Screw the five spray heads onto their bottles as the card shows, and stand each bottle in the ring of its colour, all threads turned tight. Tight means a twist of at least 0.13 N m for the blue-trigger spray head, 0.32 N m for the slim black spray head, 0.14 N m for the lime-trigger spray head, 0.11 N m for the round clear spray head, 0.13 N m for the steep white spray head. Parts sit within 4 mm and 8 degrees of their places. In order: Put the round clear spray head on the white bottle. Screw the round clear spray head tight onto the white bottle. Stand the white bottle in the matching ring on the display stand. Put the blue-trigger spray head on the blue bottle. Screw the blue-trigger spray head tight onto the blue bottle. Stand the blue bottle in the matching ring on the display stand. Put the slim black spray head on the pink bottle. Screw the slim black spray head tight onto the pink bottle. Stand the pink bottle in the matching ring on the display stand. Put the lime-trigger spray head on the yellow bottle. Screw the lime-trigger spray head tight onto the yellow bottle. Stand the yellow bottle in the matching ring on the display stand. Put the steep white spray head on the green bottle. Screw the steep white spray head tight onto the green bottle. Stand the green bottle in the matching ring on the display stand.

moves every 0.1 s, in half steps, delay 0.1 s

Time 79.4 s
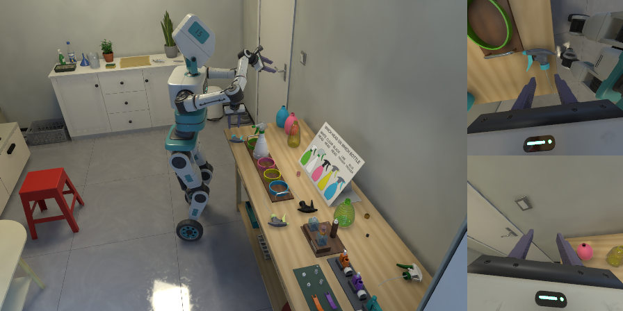C535 R558697778571547553528550418061e495693674 L492787747496597525402500481049e505716804

R524606506477476485500
R519606500478474487500e503548473
R518606496476472487500e501540478
R518606496476472487500e501540485 L500500500e502494499
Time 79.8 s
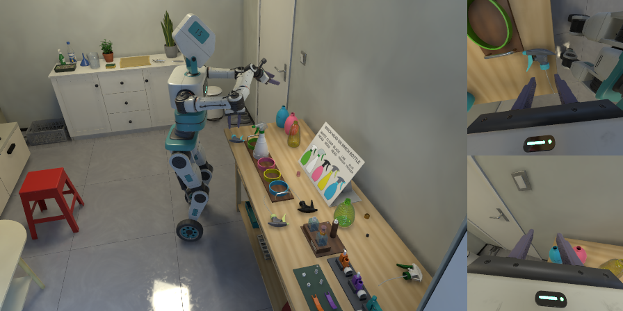C535 R564720779566549557547532418061e497704672 L492787747496597525402500481049e505716804

R520606497476474487500e500542489
R518604498479474489500e500536494
R518606496479474489500
R518600496479476489500
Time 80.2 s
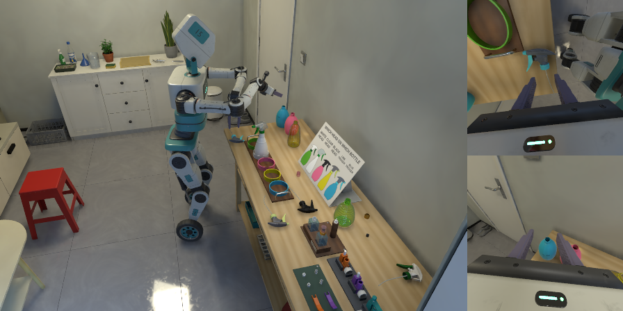C535 R568744779559553561565513425061e497712670 L492787747496597525402500481049e505715804

R512578498481480490500
R508554497487486494500
R504526499492494496500
R502508499497498499500
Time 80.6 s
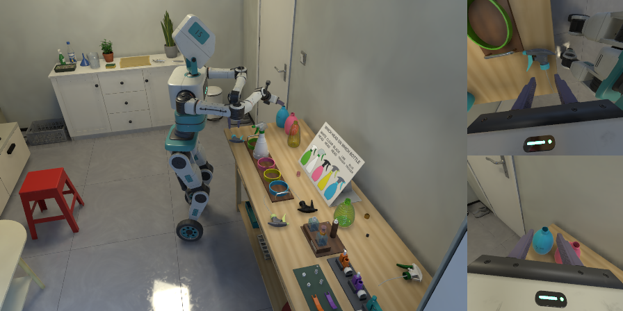C535 R570759778554557562575500434061e497718671 L492787747496597525402500481049e505715804

hold
hold
hold
R512512515 L499532498501500502500
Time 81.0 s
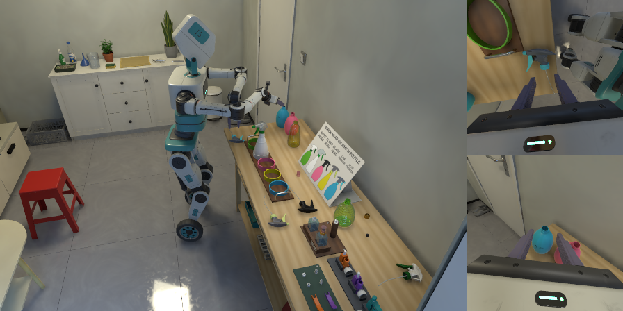C535 R570759778554557562575500434061e497719671 L492787747496597525402500481049e505715804

R526526531 L497566499501498502500
R535536538 L498578501
R536536540 L500572500
R529530534500502500500 L499560498500500500500
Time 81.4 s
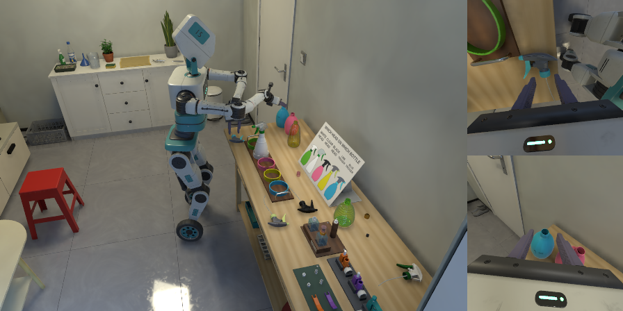C535 R576765785554557562575500434061e498721679 L492800747494597525402500480049e505721803

R525526527 L499546498
R521520522 L499524498
R518516519500500500500
R510510511
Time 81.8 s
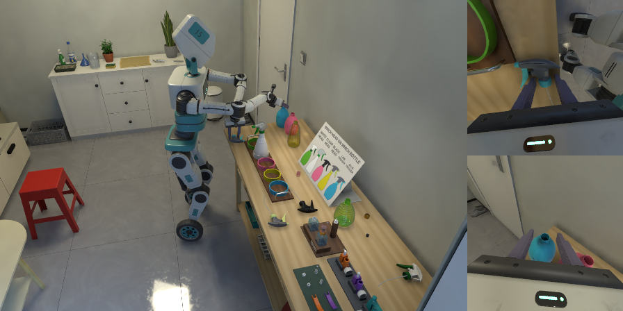C535 R581770791554558561575500434061e498725689 L491809746494597525402499480049e504727802

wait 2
R500500500500500500495 L500500500500500500495
hold
R500500500500500500495 L501500502500500500495
R500500500
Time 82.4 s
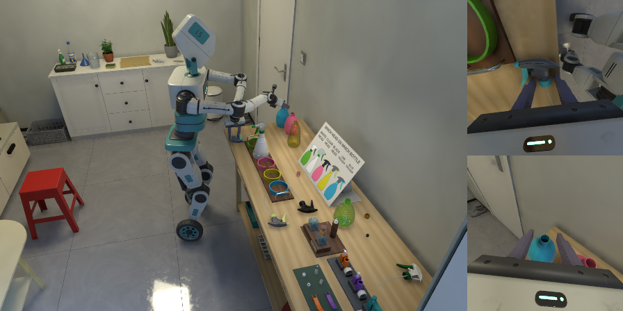C535 R582771791554558561575500434061e498726692 L491808746494597525402500480049e504727802

L500500500500500500495
R500500500500500500495
L500500500500500500495
R500500500500500500495 L500500500
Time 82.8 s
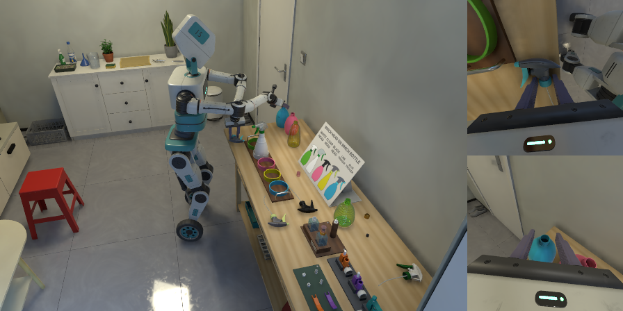C535 R582771791554558561575500434056e498726692 L491808746494597525402500480039e504727802

L500500500500500500495
hold
R500500500500500500495 L500500500500500500495
hold
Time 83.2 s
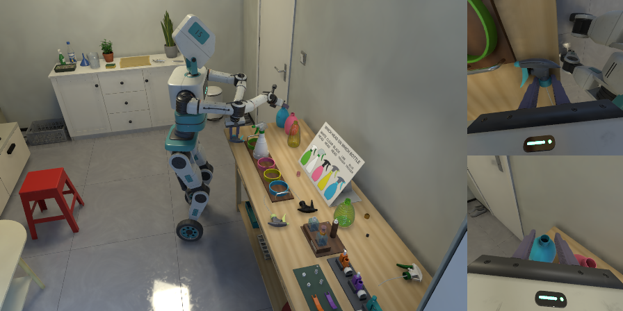C535 R582771791554558561575500434051e498726692 L491808746494597525402500480031e504727802

R500500500500500500495 L500500500500500500495
L500500500500500500504
R500498500500500500495
hold
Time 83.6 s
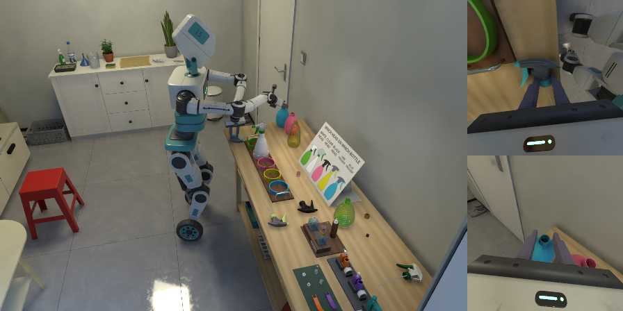C535 R582771791554558561575500434041e498726692 L491808746494597525402500480031e504727802

R500500500500500500495
hold
R500500500500500500495
R500500500
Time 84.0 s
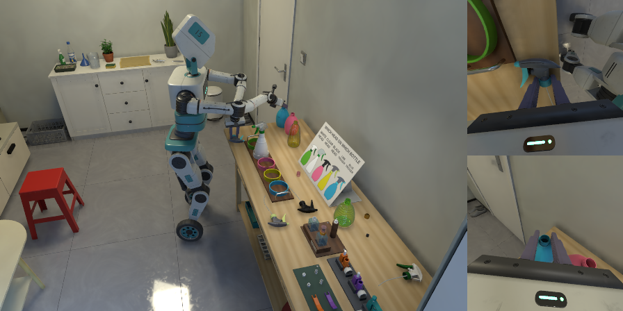C535 R582771791554558561575500434031e498726692 L491808746494597525402500480031e504727802

R500500500500500500495
hold
hold
hold
R500500500500500500495 L500468500
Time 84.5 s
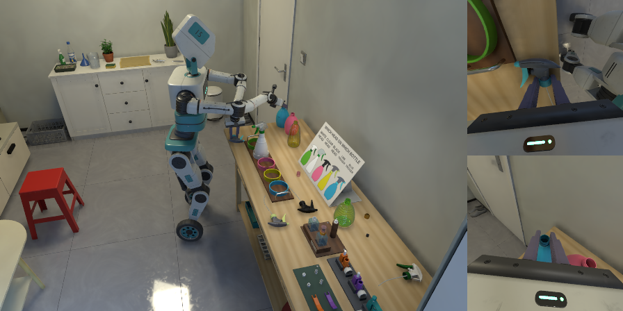C535 R582771791554558561575500434025e498726692 L491808746494597525402500480031e504727802

L499434498498500501500
R500500500500500500504 L495414498493500498500
L487408498486500497500
L480408497476500494500
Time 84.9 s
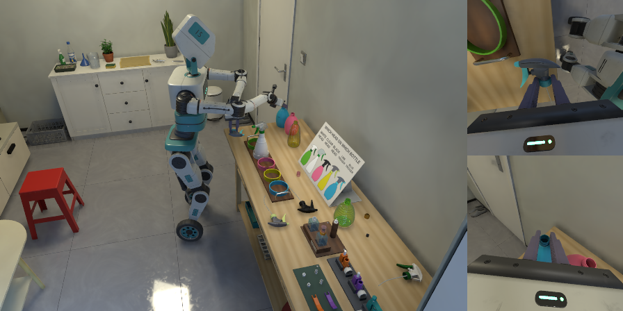C535 R582771791554558562575500434025e498726692 L491794746496598521402500480031e505720805

L475414496468502493500
L475418496465502491500
L480420497465502491500
L489422500466502493500
